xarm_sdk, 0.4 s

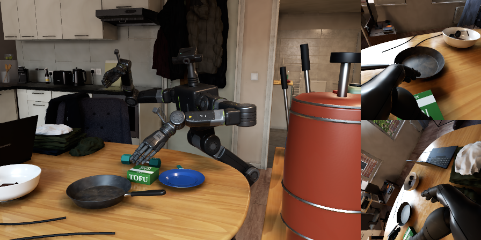R 516 -78 1192, 4 98 -20, 92 -12 -38, 96, tips 15 -12 123, 21 106 124, 4 106 125, -13 107 122, -28 104 102. L 525 425 891, 42 -41 -81, -74 -67 -4, 96, tips 15 12 123, 21 -106 124, 4 -106 125, -13 -107 122, -28 -104 102. Camera 890 1597 1306, -42 -88 -21, -91 42 1
right.set_servo_cartesian([515.5, -77.6, 1191.7, -117.9, -64.5, 23.0])
right.set_gripper_position(850)
right.move_thumb(14.9, -12.0, 123.1)
right.move_index(21.1, 105.6, 124.2)
right.move_middle(3.9, 106.3, 125.3)
right.move_ring(-12.5, 106.7, 121.6)
right.move_little(-28.1, 104.4, 102.2)
left.set_servo_cartesian([524.9, 425.3, 891.1, -177.3, -35.9, -49.2])
left.set_gripper_position(850)
left.move_thumb(15.0, 12.0, 123.1)
left.move_index(21.1, -105.7, 124.2)
left.move_middle(4.0, -106.2, 125.3)
left.move_ring(-12.5, -106.9, 121.5)
left.move_little(-28.1, -104.4, 102.2)

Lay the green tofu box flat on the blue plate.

right.set_servo_cartesian([516.8, -78.8, 1190.8, -117.9, -64.5, 22.9])
left.set_servo_cartesian([511.2, 447.3, 883.9, -177.8, -35.6, -50.6])
